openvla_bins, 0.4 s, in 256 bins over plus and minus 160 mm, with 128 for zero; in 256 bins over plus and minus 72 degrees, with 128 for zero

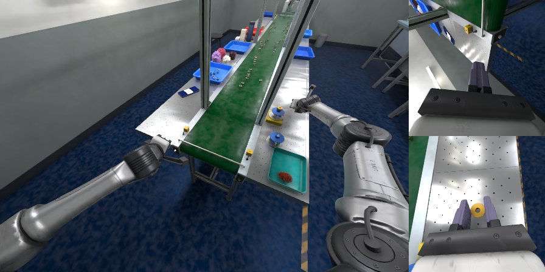R 580 -196 864, 24 -18 95, 95 24 -20, 29. L -156 35 546, 8 -20 98, -47 85 22, 0. Base. Head -38 50. Camera 591, 0 -64 -77

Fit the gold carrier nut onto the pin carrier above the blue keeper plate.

110 156 74 128 128 128 0 128 128 128 128 128 128 0 128 128 128 128 128
